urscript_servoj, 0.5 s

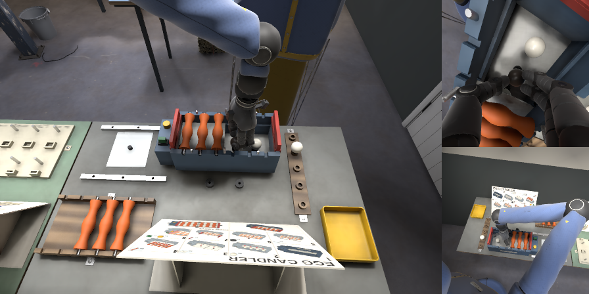R joints 108 15 -116 126 -69 3 155, 542 -16 900, 1 -12 -99, 74 67 -7, 23, tips 0 -23 176, 15 22 178, -15 22 178. Torso joints 691. Base. Camera 1013 112 1570, -52 -20 -83, -34 94 -2
servoj([1.8869, 0.2594, -2.0300, 2.2017, -1.2121, 0.0607, 2.7028])
rq_move(217)
set_thumb([0.000, -0.023, 0.176])
set_index([0.015, 0.022, 0.178])
set_middle([-0.015, 0.022, 0.178])
set_torso([0.691])
set_base([0.000, 0.000, 0.0000])

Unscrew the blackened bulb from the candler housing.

servoj([1.8772, 0.2758, -2.0241, 2.2034, -1.2055, 0.0547, 2.7852])
rq_move(218)
set_thumb([0.000, -0.025, 0.176])
set_index([0.015, 0.019, 0.177])
set_middle([-0.015, 0.020, 0.178])
set_base([0.000, 0.000, -0.0001])
